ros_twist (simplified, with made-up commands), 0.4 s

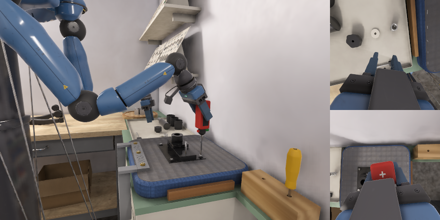R 659 -42 228, 51 22 -83, 40 -92 0, 46. L 435 358 118, 21 -4 -98, -20 -98 0, 39. Base. Camera 491 -733 368, 3 98 -17, 100 -3 1

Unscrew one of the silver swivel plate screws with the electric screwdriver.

right_twist: {linear: {x: 0.000, y: 0.000, z: 0.000}, angular: {x: 0.00, y: 0.00, z: 0.00}}
right_gripper: {position: 0.036}
left_twist: {linear: {x: 0.000, y: 0.000, z: 0.000}, angular: {x: 0.00, y: 0.00, z: 0.00}}
left_gripper: {position: 0.039}
cmd_vel: {linear: {x: 0.000, y: 0.000}, angular: {z: 0.000}}
